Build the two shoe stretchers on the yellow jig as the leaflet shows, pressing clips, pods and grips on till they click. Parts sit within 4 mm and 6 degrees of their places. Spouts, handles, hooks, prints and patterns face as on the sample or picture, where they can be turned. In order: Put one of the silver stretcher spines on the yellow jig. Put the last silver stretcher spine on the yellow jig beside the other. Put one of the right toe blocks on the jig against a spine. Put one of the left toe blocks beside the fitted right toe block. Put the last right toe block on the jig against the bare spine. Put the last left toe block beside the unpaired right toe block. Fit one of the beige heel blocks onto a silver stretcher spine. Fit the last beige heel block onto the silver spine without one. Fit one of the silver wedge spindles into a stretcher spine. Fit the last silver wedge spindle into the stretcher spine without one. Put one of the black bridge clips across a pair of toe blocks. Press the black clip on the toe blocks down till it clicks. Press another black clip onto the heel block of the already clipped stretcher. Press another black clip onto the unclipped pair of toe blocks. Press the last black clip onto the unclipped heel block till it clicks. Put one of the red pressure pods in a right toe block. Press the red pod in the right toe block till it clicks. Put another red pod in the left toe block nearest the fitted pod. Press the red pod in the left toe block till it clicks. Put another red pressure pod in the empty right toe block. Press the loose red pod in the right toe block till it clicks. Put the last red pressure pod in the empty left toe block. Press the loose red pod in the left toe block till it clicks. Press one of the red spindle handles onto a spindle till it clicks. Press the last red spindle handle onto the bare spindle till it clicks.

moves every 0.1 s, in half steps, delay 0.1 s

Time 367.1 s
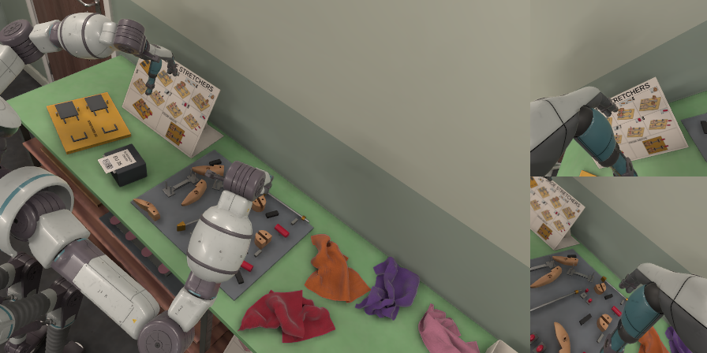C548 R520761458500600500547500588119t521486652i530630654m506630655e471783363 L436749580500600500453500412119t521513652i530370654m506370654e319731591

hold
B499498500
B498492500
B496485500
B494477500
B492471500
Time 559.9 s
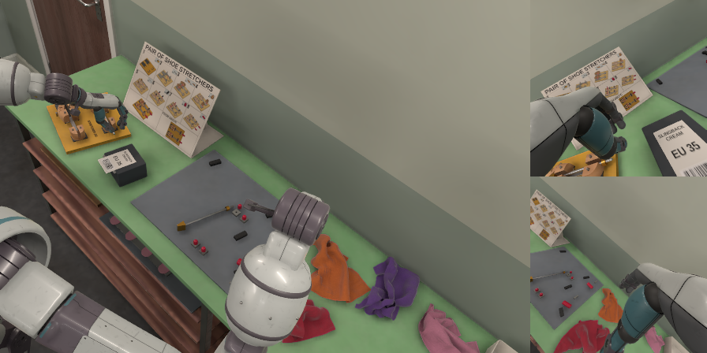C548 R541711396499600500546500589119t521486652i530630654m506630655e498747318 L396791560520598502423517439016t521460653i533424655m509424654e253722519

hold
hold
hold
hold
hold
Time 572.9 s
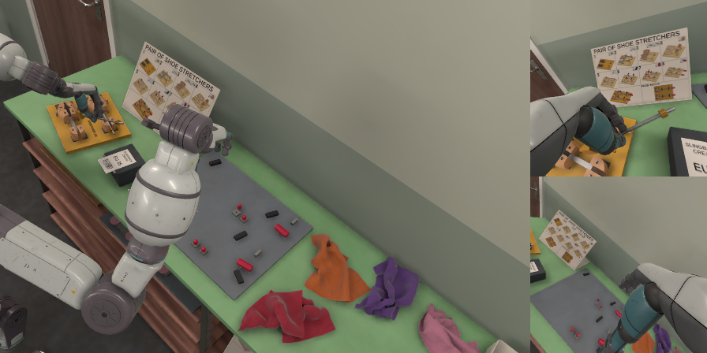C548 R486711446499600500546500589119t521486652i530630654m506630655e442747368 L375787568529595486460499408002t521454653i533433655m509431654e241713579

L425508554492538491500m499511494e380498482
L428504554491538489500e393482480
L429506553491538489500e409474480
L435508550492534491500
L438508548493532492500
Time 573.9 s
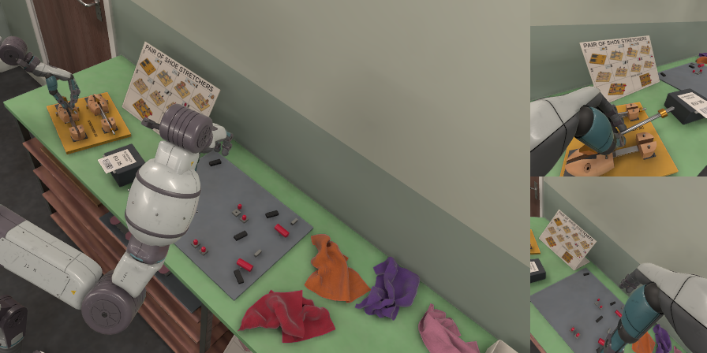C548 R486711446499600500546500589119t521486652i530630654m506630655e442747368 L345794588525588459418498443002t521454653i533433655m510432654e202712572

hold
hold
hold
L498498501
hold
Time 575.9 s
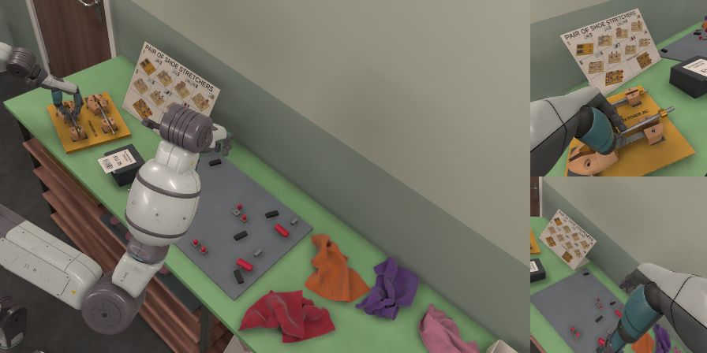C548 R486711446499600500546500589119t521486652i530630654m506630655e442747368 L346807587508598480416496446002t521454653i533433655m510432654e212709575

L504526495521500511500e524512505
L502520496510500506500e515514502
L499516498e505508501
L499510498
hold
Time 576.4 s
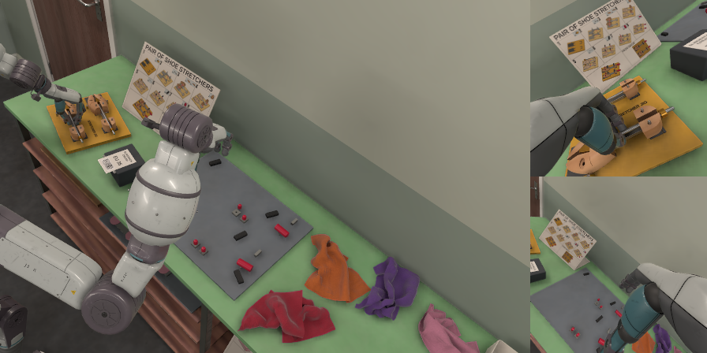C548 R486711446499600500546500589119t521486652i530630654m506630655e442747368 L346814587501600492416497446002t521454653i533433655m510432654e217711576

hold
L498500501t504480493i499509496m498510495
L500504500t502490497i500505498m499505498
Lt499500500i499500500m501500500
Lt500501500i499500500m501499500
Li499499500
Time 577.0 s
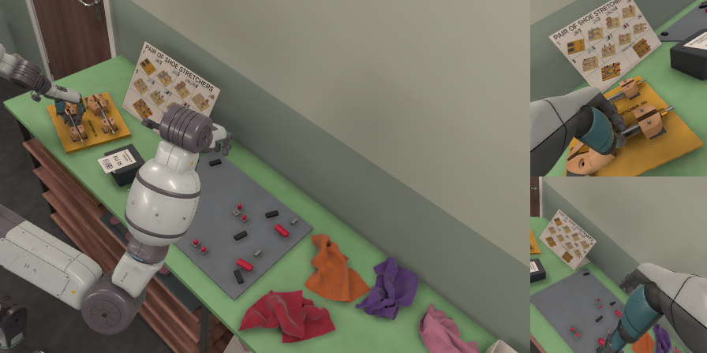C548 R486711446499600500546500589119t521486652i530630654m506630655e442747368 L346814587502600492416497446003t521455654i534432655m509431654e218711576

L498500501t500501500i500499500m500499500
L498498501i500498500m500498500
L500494500t500505500i500494500m500494500
L500486500t500505499i500493499m499493500
L500468500t500503499m499496500
L500452500i501498500
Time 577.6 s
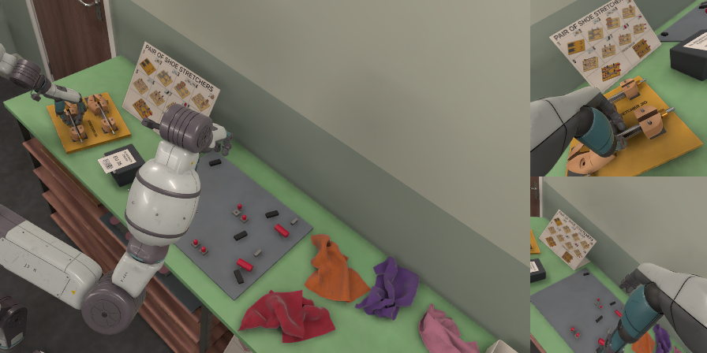C548 R486711446499600500546500589119t521486652i530630654m506630655e442747368 L346813587501600492416497446014t521460654i533426655m510425654e217711576

L500436500t500499500
L500428500e491456496
L500430500e491456496
L502440499m500500501e491462496
L501460497e496476498
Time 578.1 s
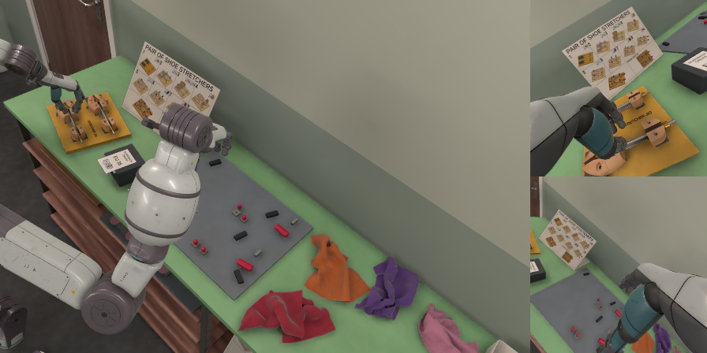C548 R486711446499600500546500589119t521486652i530630654m506630655e442747368 L346797587502600492416497446016t521460653i534424655m509424654e214702576

L501470502
L499488503500500500500
hold
L500500500
hold
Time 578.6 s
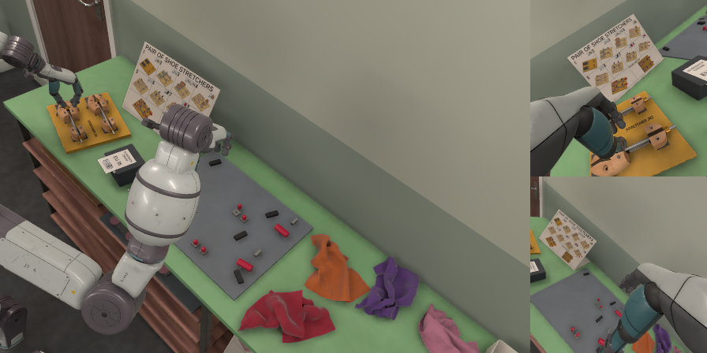C548 R486711446499600500546500589119t521486652i530630654m506630655e442747368 L346791587502600492416497446016t521460653i534424655m509424655e213698575

hold
B500499500
B500497500
B499494500
B499491500
B498488500
B498485500
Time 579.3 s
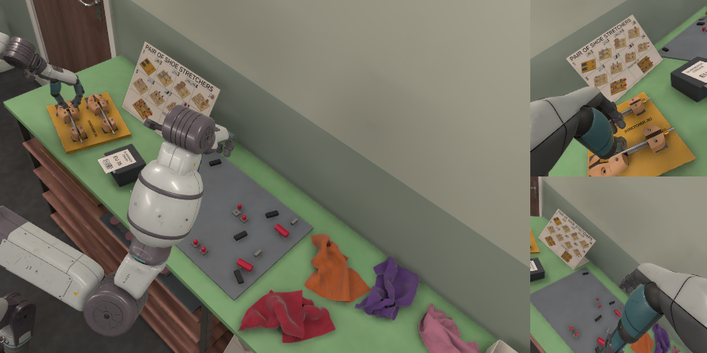C548 R488711445499600500546500589119t521486652i530630654m506630655e444747367 L348791585502600492416497446016t521460653i534424655m509424655e215698574

B498482500
B497480500
B497477500
B497474500
B497472500
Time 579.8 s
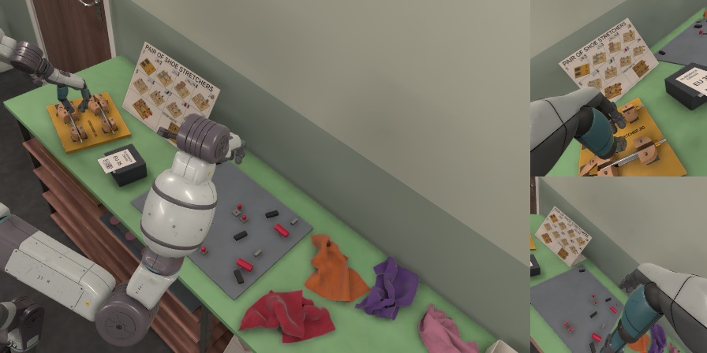C548 R496711439499600500546500589119t521486652i530630654m506630655e451747361 L356791580502600492416497446016t521460653i534424655m509424655e223698569

B496470500
B495468500
B495465500
B495463500
B496462500
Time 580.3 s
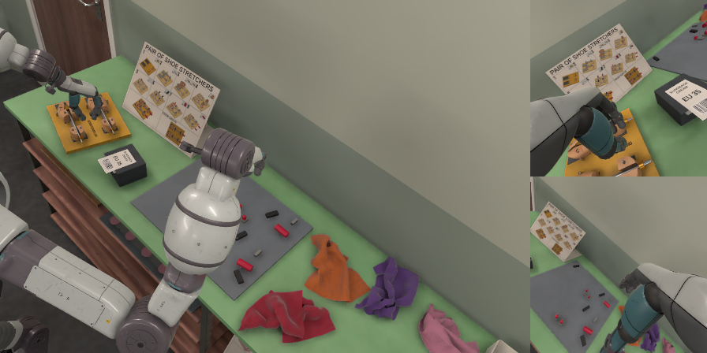C548 R509711429499600500546500589119t521486652i530630654m506630655e464747352 L370791570502600492416497446016t521460653i534424655m509424655e236698559

B495461500
B495460500
B495459500
B495458500
B494457500
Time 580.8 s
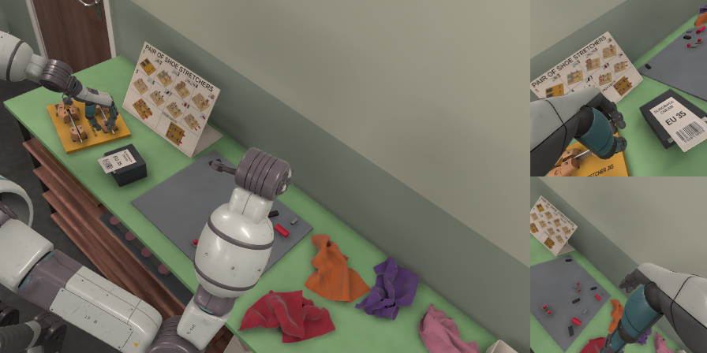C548 R526711418499600500546500589119t521486652i530630654m506630655e481747341 L386791558502600492416497446016t521460653i534424655m509424655e252698548

B494457500
B495458500
B495458500
B495458500
B495458500
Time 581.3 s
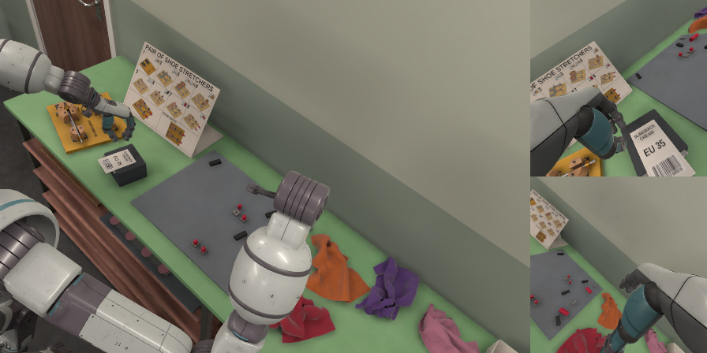C548 R544711405499600500546500589119t521486652i530630654m506630655e498747328 L404791546502600492416497446016t521460653i534424655m509424655e270698535

B495459500
B495461500
B495462500
B495464500
B495465500
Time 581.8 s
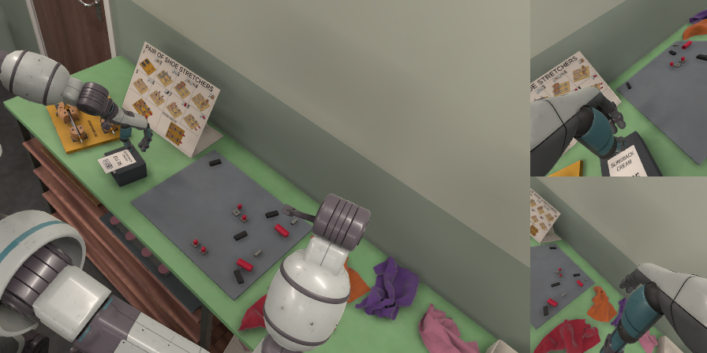C548 R561711393499600500546500589119t521486652i530630654m506630655e515747316 L421791534502600492416497446016t521460653i534424655m509424655e287698524

B496467500
B496469500
B496472500
B497474500
B497476500
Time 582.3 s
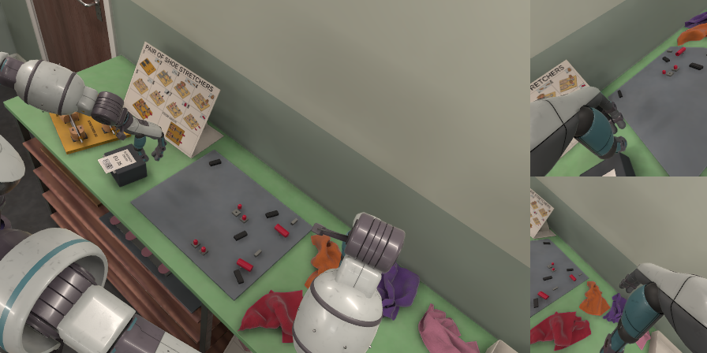C548 R575711384499600500546500589119t521486652i530630654m506630655e529747307 L434791525501600492416497446016t521460653i534424655m509424655e300698514

B497479500
B498482500
B498485500
B499488500
B499491500
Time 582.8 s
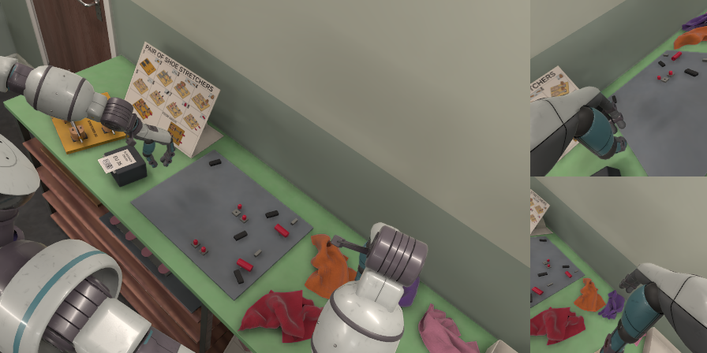C548 R582711378499600500546500589119t521486652i530630654m506630655e538747301 L442791519502600492416497446016t521460653i534424655m509424655e309698508

B499494500
hold
hold
hold
hold
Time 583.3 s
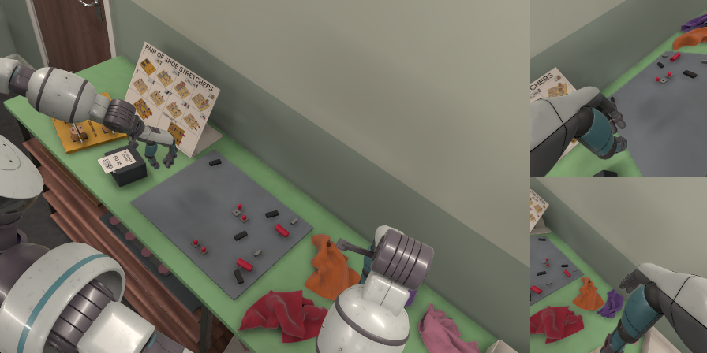C548 R584711377499600500546500589119t521486652i530630654m506630655e540747299 L444791518502600492416497446016t521460653i534424655m509424655e311698507

hold
hold
hold
hold
hold
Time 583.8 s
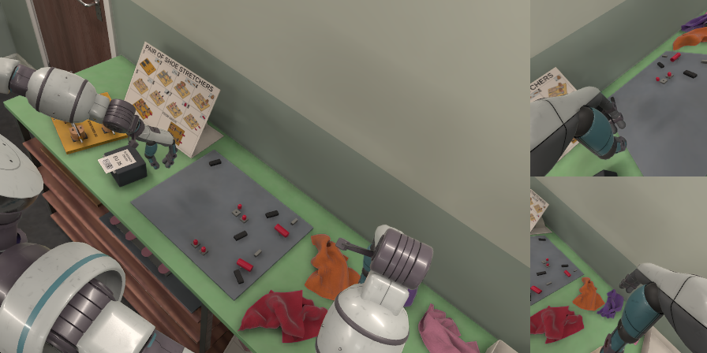C548 R584711377499600500546500589119t521486652i530630654m506630655e540747299 L444791518502600492416497446016t521460653i534424655m509424655e311698507

Li500499500
Lt500508502i499489502m499505496
Lt499526503i496471503m498519477
Lt500543501i493457501m499524455
Lt501544497i490459496m500514451
Lt501531496i491474495m501503466
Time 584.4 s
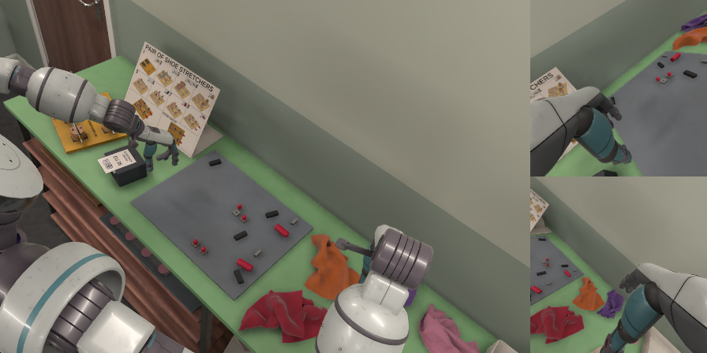C548 R584711377499600500546500589119t521486652i530630654m506630655e540747299 L444791518502600492416497446053t521491656i529388658m507446621e311698507

Lm501500484
Lm500501493
Lm500500495
Li500499500
hold
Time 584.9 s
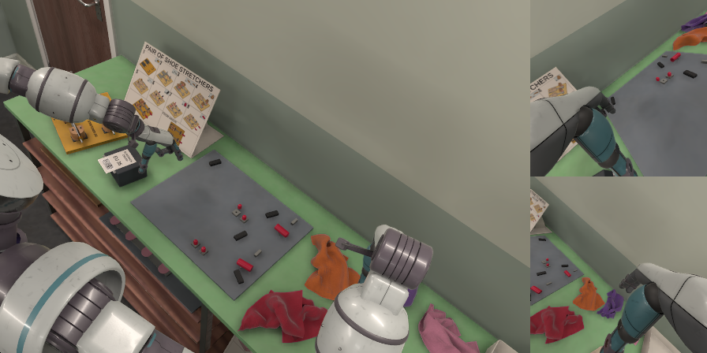C548 R584711377499600500546500589119t521486652i530630654m506630655e540747299 L444791518502600492416497446084t521513652i522371653m508446594e311698507

Lt500495501i500505501
L508498498t500492501i500511502
L519496496t500489501i500511501
L535498493499492498500t500489500i500509500
L549504489496482498500t500489500i500509500
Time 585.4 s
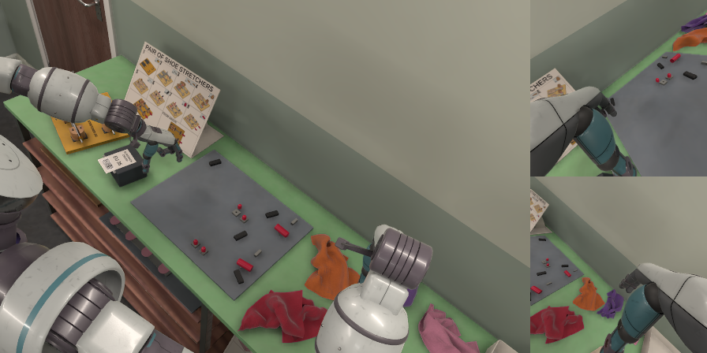C548 R584711377499600500546500589119t521486652i530630654m506630655e540747299 L446790518502600492416497446070t522504653i522382654m508446593e313698507

L567508484495474496500t500489500i500510500
L580508483494468494500t500489500i500511500
L590510479494464494500t500488500i500511500e592524513
L593512480494462494500t500488500i500511500e597524510
L593512477495462491500t500489500i500511500e601528505
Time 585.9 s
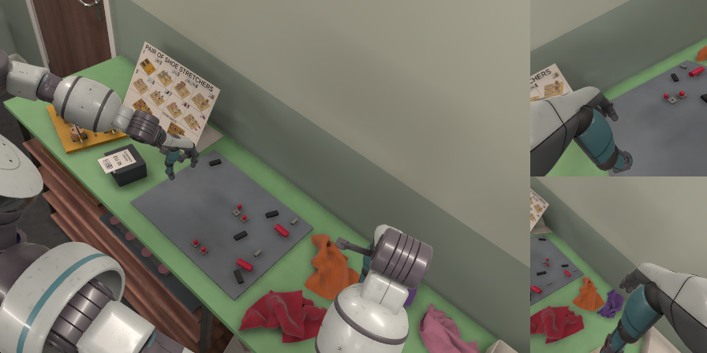C548 R584711377499600500546500589119t521486652i530630654m506630655e540747299 L465792513508599488433496426045t522487653i522398654m508446593e329703510

L593512477495460491500t500491500i500511500
L593512477497460490500t500491500i501511500
L593512477497462490500t500491500i501511500
L593512477497462490500t500491500i500504500
L593512477498460492500t500492500i500504500
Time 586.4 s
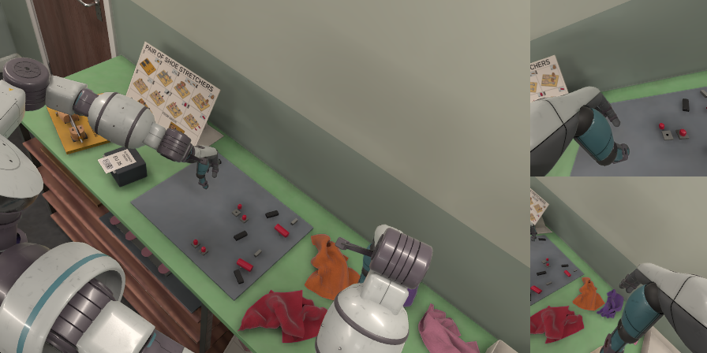C548 R584711377499600500546500589119t521486652i530630654m506630655e540747299 L489795508520597487461496408022t521472653i523414655m508446593e354711510

L594514474499460491500t500497500i500503500
L594514474501462490500t500501500i499500500
L594514474501462490500t500495499i500506499m500500498
L592516476501462490500t500499500i500501500m500499500
L593516473501460490500t500495499i500505499m500500499
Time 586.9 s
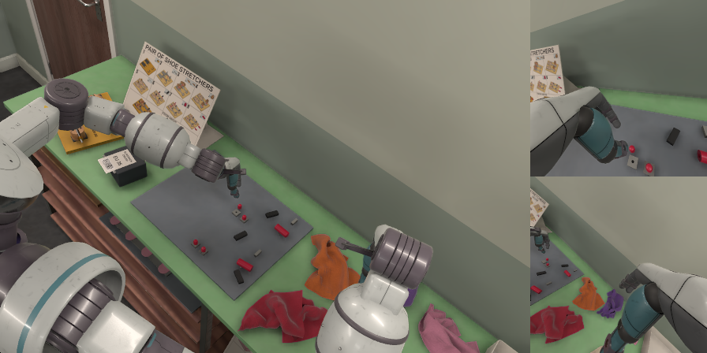C548 R584711377499600500546500589119t521486652i530630654m506630655e540747299 L513799502531595494494496400014t522466653i523418654m508446592e381721503

L593518473503460489500t500502501i500498501m500500501
L594518474504462491500t500498500i500501500
L590520475504462491500t500492498i501508498m500500497e605556419
L578524479504466491500t500501500i499500500m500499500e592558420
L560532480503472494500i500498501m500500501e577546426
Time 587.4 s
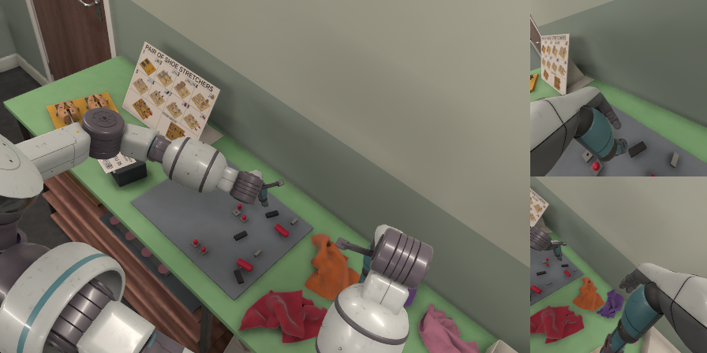C548 R584711377499600500546500589119t521486652i530630654m506630655e540747299 L537803496539592507527496404007t522461652i524422653m508446591e409730487

L539532491504482495500t500505501m500500502
L518530494502490496500
L503524501
L500510500502500499500
hold
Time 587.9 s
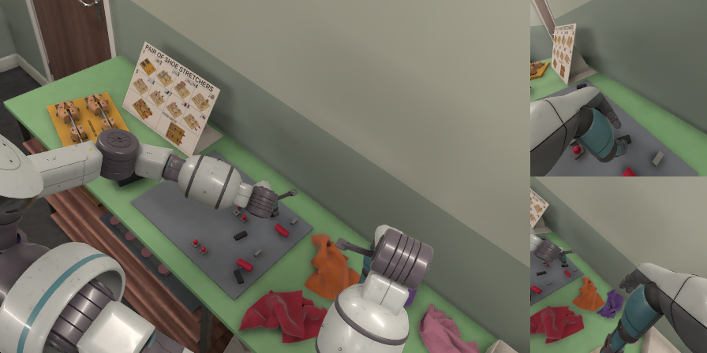C548 R584711377499600500546500589119t521486652i530630654m506630655e540747299 L544810494540591513538496408013t522466653i523418655m508446593e421738475

hold
hold
L501510502
L501520502
L503530501
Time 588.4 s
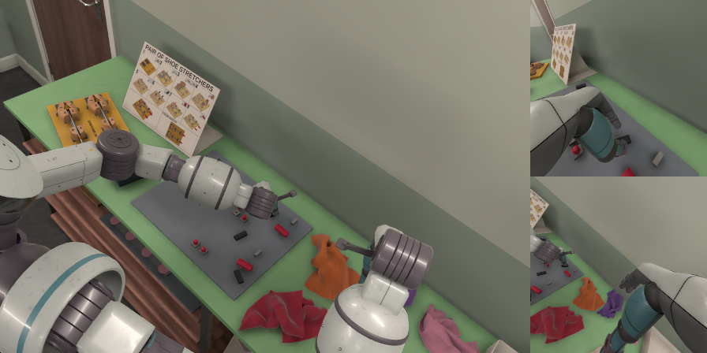C548 R584711377499600500546500589119t521486652i530630654m506630655e540747299 L544811494540591513538497408013t522466653i523418655m508446593e421739475

L503530501
L501528502
L500524500
L499520498
L499516498
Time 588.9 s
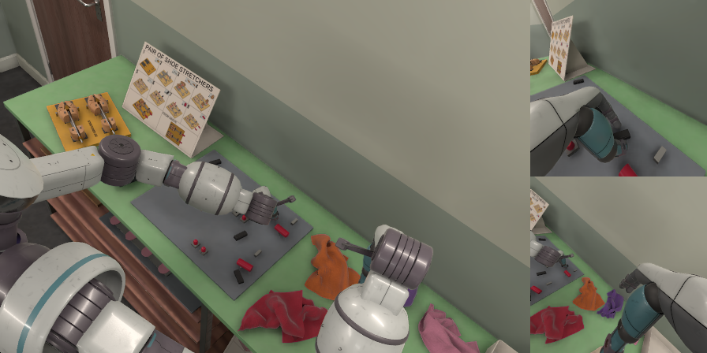C548 R584711377499600500546500589119t521486652i530630654m506630655e540747299 L544818494540591513538497407013t522466653i523418655m508446593e422742473

L500510500
L500512500i499499500
Lt500497500i500503500
Lt500496500i500504500
hold
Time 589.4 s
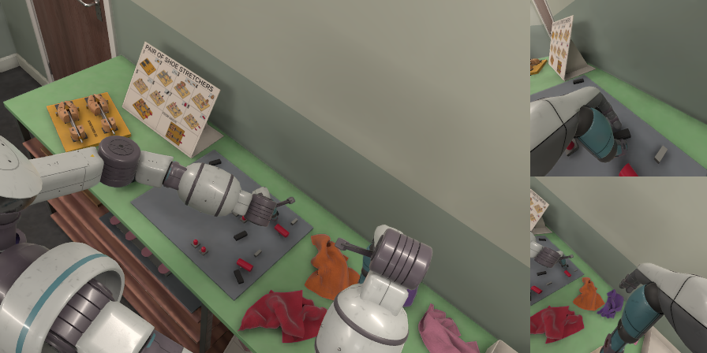C548 R584711377499600500546500589119t521486652i530630654m506630655e540747299 L544818495541590514538497407012t522465653i524420655m508446593e422743472

Lt500496500i500505500
Lt500496500i500505500
Li500506500
Lt499496500i500507499
Lt499496500i500508499
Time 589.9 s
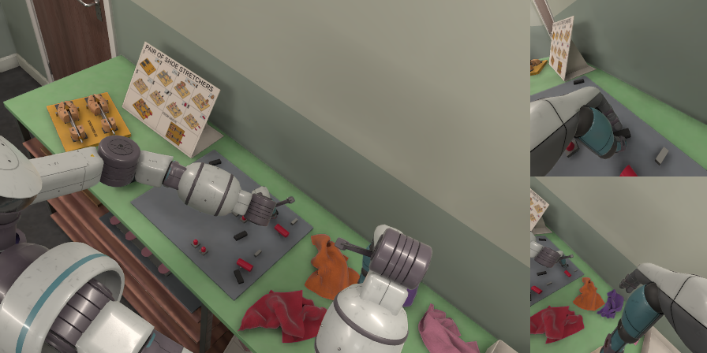C548 R583711377499600500546500589119t521486652i530630654m506630655e540747299 L544818495540590514538498408005t522459653i524423656m508446593e422742472

Lt499499500i500506499
Lt501495498i501509497m500500499
Lt501489496i502515495m500500496
Lt502483494i503520493
L502508496i503518494m500500496
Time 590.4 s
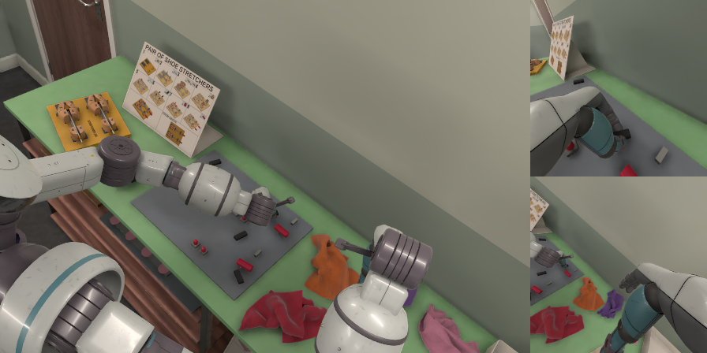C548 R584711377499600500546500589119t521486652i530630654m506630655e540747299 L544818495540590514538498408002t522458653i524426655m508446590e422743472

L502500496m500500496
L502490496m500500496
L502476499m500500496
L500464500t502489497i502512496m500500496
L500458500t502494499i501508498m500500496
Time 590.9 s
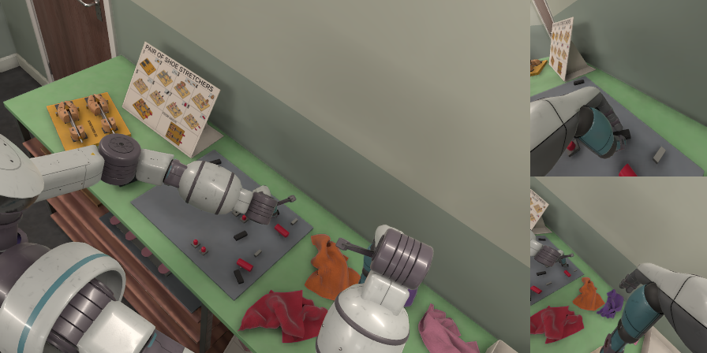C548 R584711377499600500546500589119t521486652i530630654m506630655e540747299 L544815494540591513538497407001t521457652i524427655m508446585e422741473

L500466500m500500496
L500482500m500500497
L500498500m500499497
hold
hold
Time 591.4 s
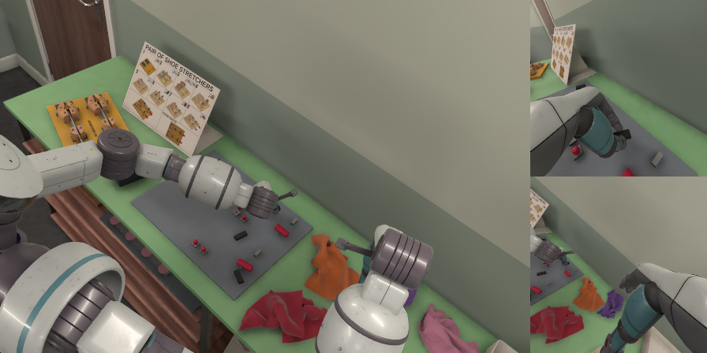C548 R584711377499600500546500589119t521486652i530630654m506630655e540747299 L544810494540591513538497407002t522459653i524427655m509445579e421738475

L497488502
L490478506
L473474518
L455482529
L433486544498498501500
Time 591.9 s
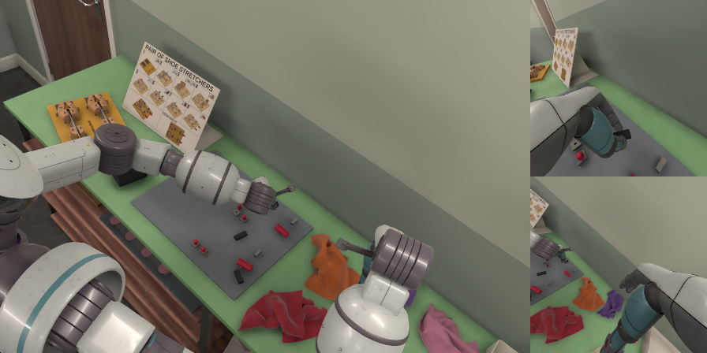C548 R584711377499600500546500589119t521486652i530630654m506630655e540747299 L542806496540590513538497407003t522459653i524427655m509445579e419736478

L421490551t501492498i501507498e422498558
L411490557500498500500t501490497i501509497
L404492562500496500500t501488496i501511496
L402492563t502487496i502512496
L402494563t502485495i502514495
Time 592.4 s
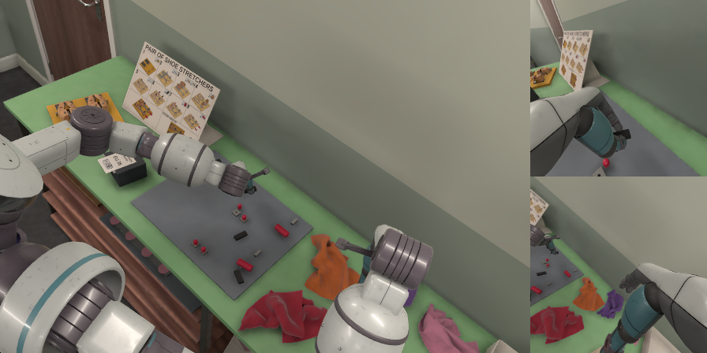C548 R584711377499600500546500589119t521486652i530630654m506630655e540747299 L520803510540590514540497408002t522458653i524427655m509445579e399734492

L402494563498498501500t502484495i502516495
L402494565499496498500t502483495i502517494
L403494564499496498500t502486496i502514495
L402496563t502492498i502509497
L402494563498498501500t502494498i501507498
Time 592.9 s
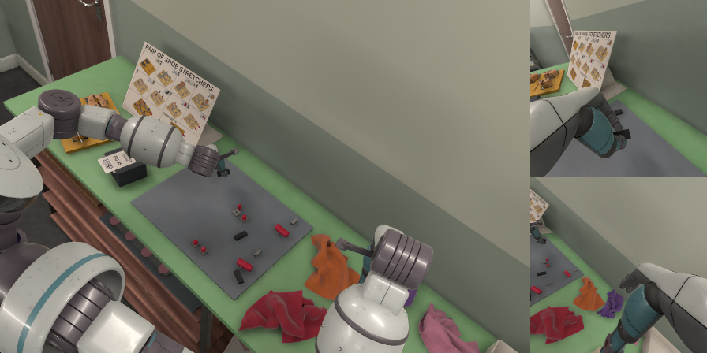C548 R584711377499600500546500589119t521486652i530630654m506630655e540747299 L495801527541590515542496409001t521457653i524427655m509445578e375731503

L402494563498496501500t502493498
L402494563
L402496563500496500500
L402496565
L402494563500498500500
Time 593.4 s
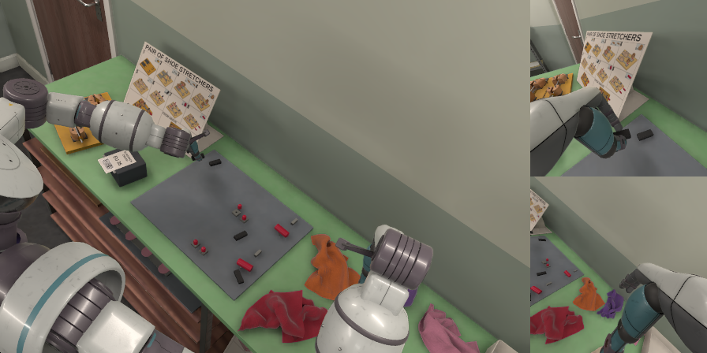C548 R584711377499600500546500589119t521486652i530630654m506630655e540747299 L470800543541590516545495411002t522458653i524426655m509445578e350728509

L400494564500496500500
L402496563
L403496564
L402496563500498500500
L402496563500496500500
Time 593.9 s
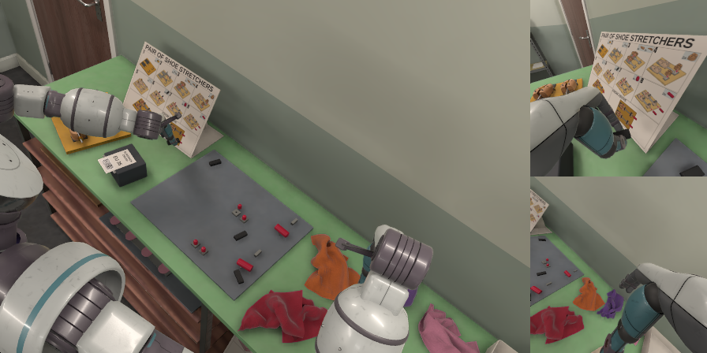C548 R584711377499600500546500589119t521486652i530630654m506630655e540747299 L448799557540590516546495411002t522458653i524426655m509445578e327725509

L402496563500496500500
L402494563500496500500
L402496563e430484483
L402496563502498499500e433484481
L400496564502496499500e438486481
